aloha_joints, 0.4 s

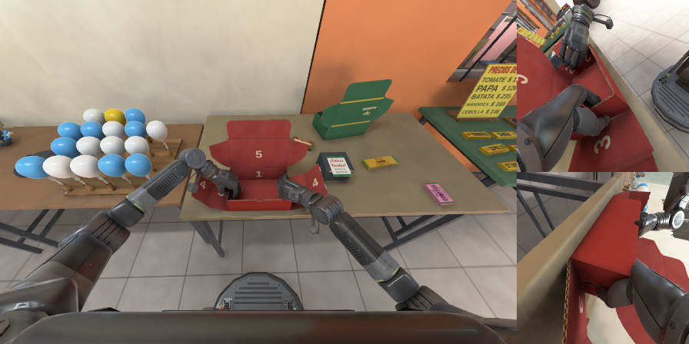R joints 7 30 -31 108 29 -31 -70, 483 -120 46, 86 -8 -51, 10 99 0, 0, tips 15 40 124, 20 52 126, 3 54 125, -13 54 122, -28 53 109. L joints 41 31 -49 84 81 -74 -56, 439 112 26, -7 -1 -100, -1 100 0, 0, tips 15 -42 123, 22 -53 125, 3 -55 125, -12 -45 120, -27 -49 108. Torso joints 325. Base. Head 0 50. Camera 76 0 633, 63 0 -78, 0 -100 0
[0.719, 0.546, -0.847, 1.459, 1.416, -1.299, -0.985, 0.00, 0.015, -0.042, 0.123, 0.022, -0.053, 0.125, 0.003, -0.055, 0.125, -0.012, -0.045, 0.120, -0.027, -0.049, 0.108, 0.121, 0.516, -0.536, 1.889, 0.499, -0.534, -1.225, 0.00, 0.015, 0.040, 0.124, 0.020, 0.052, 0.126, 0.003, 0.054, 0.125, -0.013, 0.054, 0.122, -0.028, 0.053, 0.109, 0.325, 0.000, 0.000, 0.000, -0.001, 0.873]

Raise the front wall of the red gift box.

[0.717, 0.544, -0.848, 1.451, 1.413, -1.294, -0.993, 0.00, 0.017, -0.040, 0.123, 0.028, -0.054, 0.126, 0.004, -0.056, 0.126, -0.012, -0.046, 0.120, -0.027, -0.050, 0.108, 0.108, 0.506, -0.532, 1.869, 0.499, -0.511, -1.256, 0.00, 0.019, 0.069, 0.109, 0.020, 0.033, 0.117, 0.004, 0.047, 0.121, -0.012, 0.049, 0.120, -0.027, 0.052, 0.109, 0.325, 0.000, 0.000, 0.000, 0.001, 0.870]
